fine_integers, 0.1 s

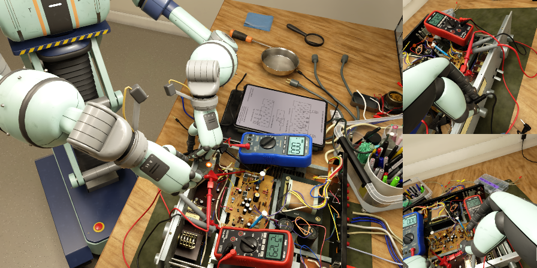R 714 93 314, -32 59 -74, 94 28 -19, 12, tips 15 28 124, 15 65 125, 6 43 74, -10 40 66. L 578 180 149, -20 -21 -96, -97 -6 22, 4, tips 16 -31 123, 25 -48 125, 8 -52 124, -10 -44 56. Camera 1066 -112 879, -55 35 -75, 49 87 5
71351,9281,31355,-15269,-19034,-3572,1165,1514,2766,12408,1510,6547,12541,600,4316,7388,-988,4046,6573,57846,17973,14947,20902,-19304,-105,408,1567,-3083,12339,2492,-4830,12478,835,-5153,12443,-992,-4376,5580

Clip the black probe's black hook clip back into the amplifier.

71367,9283,31334,-15267,-19034,-3572,1102,1519,2746,12410,1523,6524,12536,585,4288,7372,-991,4046,6583,58140,17830,14842,20771,-19550,-18,0,2142,-5687,11337,1836,-3336,11703,550,-4030,11813,-990,-4373,5588
